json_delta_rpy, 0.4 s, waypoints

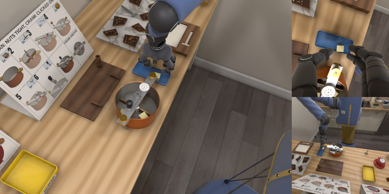R 716 -180 99, 3 -27 -96, -95 -31 6, 42, tips 0 -33 177, 15 32 178, -15 31 178. Camera 467 454 901, 22 -49 -84, -86 -50 7

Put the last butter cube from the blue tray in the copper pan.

{"arm": {"position": {"x": -0.3, "y": -4.5, "z": -64.1}, "rotation": {"roll": -0.9, "pitch": -0.6, "yaw": -2.0}, "thumb": {"thumb_x": 0.0, "thumb_y": -0.1, "thumb_z": 0.0}, "index": {"index_x": 0.0, "index_y": -0.4, "index_z": -0.1}, "middle": {"middle_x": 0.0, "middle_y": 0.1, "middle_z": -0.1}}}
